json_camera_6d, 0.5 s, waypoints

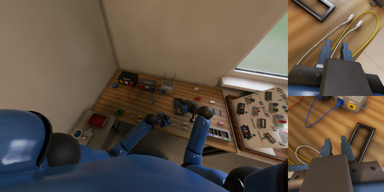R 265 59 738, -33 -15 93, 90 -35 26, 25. L 197 190 743, 69 20 69, 33 76 -55, 26. Base. Camera 789, 0 -59 -81
{"right": {"position": [0.265, 0.059, 0.738], "rotation": [-0.292, -0.923, -0.250, 0.898, -0.354, 0.261], "gripper": 0.025}, "left": {"position": [0.197, 0.190, 0.743], "rotation": [0.642, -0.613, -0.460, 0.333, 0.764, -0.553], "gripper": 0.026}, "base": [0.000, 0.000, 0.000]}

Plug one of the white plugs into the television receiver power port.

{"right": {"position": [0.273, 0.064, 0.735], "rotation": [-0.293, -0.923, -0.248, 0.898, -0.355, 0.261], "gripper": 0.025}, "left": {"position": [0.292, 0.217, 0.740], "rotation": [0.675, -0.330, -0.659, -0.173, 0.798, -0.577], "gripper": 0.026}, "base": [0.000, 0.000, 0.000]}
